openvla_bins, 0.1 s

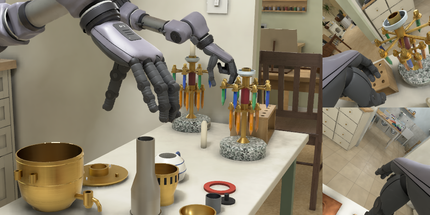R -34 0 792, -1 98 22, 88 11 -45, 96, tips 15 -12 123, 26 105 124, 5 106 125, -16 106 122, -40 102 103. L 206 -85 1722, -2 98 22, -99 -4 12, 33, tips 15 -23 124, 23 -71 125, 5 -71 125, -11 -40 66, -27 -37 60. Base. Camera 506, 1 -98 -22

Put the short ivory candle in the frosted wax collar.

128 128 128 128 128 128 255 128 128 128 128 128 128 128 128 128 128 128 128 128 128 128 118 142 121 127 113 125 92 128 128 128 128 128 128 128 128 128 128 128 128 128 128 128 128 128 128
